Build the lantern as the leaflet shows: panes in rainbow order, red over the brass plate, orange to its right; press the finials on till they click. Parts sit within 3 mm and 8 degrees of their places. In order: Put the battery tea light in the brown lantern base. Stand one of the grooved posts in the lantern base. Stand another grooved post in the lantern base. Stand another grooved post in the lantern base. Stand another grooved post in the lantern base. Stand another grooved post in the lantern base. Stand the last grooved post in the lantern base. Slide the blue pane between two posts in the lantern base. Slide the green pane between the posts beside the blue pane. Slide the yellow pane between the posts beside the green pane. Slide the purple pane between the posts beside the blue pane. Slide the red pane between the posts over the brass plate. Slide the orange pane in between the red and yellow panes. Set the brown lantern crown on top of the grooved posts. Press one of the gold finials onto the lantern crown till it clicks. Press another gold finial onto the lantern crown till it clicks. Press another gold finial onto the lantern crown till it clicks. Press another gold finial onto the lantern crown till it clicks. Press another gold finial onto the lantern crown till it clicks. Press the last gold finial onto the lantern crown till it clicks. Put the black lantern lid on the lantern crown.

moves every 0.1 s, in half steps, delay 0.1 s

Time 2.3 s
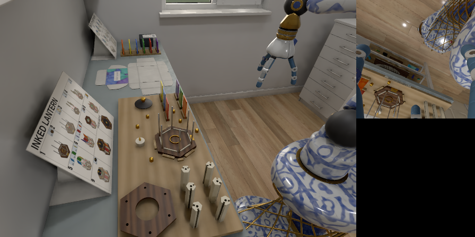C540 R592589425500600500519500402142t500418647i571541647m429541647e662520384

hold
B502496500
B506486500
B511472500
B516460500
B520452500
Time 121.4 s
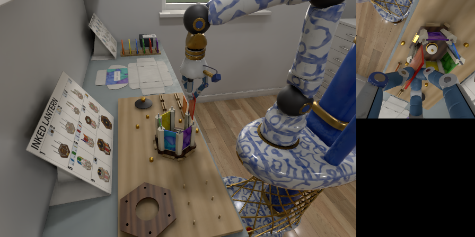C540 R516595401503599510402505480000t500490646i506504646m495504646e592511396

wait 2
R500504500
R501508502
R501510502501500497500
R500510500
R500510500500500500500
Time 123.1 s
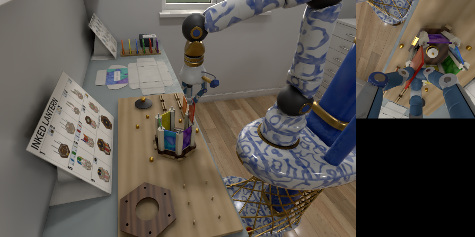C540 R516601402504600507402506480000t500490646i506504646m495504646e590511396

hold
R500512504497500499500
R499528507495500498500
R498546505495500498500
R499558503
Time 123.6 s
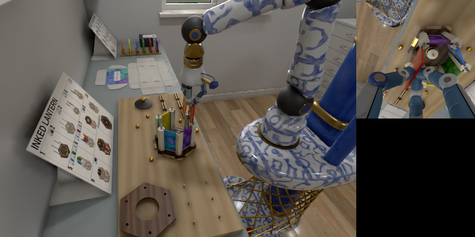C540 R516605403505600504402506480000t500490646i506504646m495504646e587512395

R501564502
R500562500
R500550500
R500534500
R500524500
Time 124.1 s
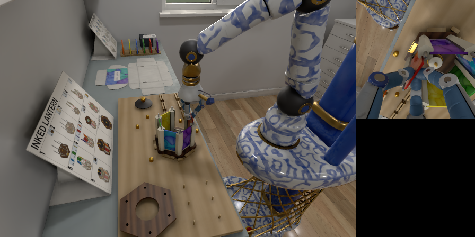C540 R516621403506600504402506480000t500490646i506504646m495504646e580514394

R500518500
R500510500
hold
hold
R500502500t500513493i486491490m515491489
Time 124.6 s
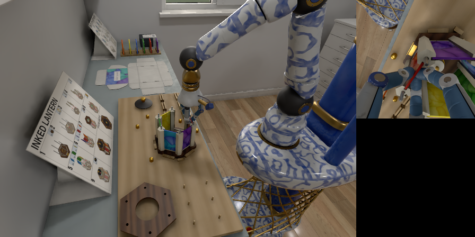C540 R516624403505600504402506480000t500490646i506504646m495504646e578514394

R500504500t500504498i495497497m505497497
Rt500499500i501500500m499500500
Rt500499500i501500500m499500500
Rt500498500i502501500m499501500
Rt500498500m498501500
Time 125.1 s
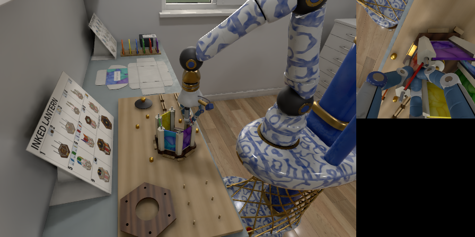C540 R516625403505600504402506480005t500487647i508505646m493505647e578515394

Rt500497499i503501499m497501499
Ri502501500
Rt500499500i503502500m496502500
R500494500t500501501i503501501m496502501
R500476500
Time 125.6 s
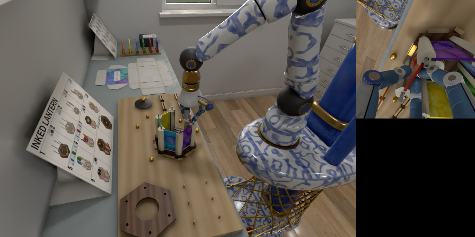C540 R516624403505600504402506480012t500484647i511507646m489507646e578514394

R501458502
R501444506i501501500m499500500
R498442519t500497500i503502500m497501500
R496462544t500494500i506504500m494503500
R494486569498500501500i505503500
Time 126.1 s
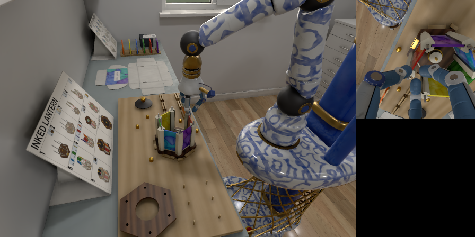C540 R516612407505600504402505480018t500482647i515509646m485509647e584513396

R493502594
R491508610498500501500
R492510616497500503500
R492510612
R494514596e457516518
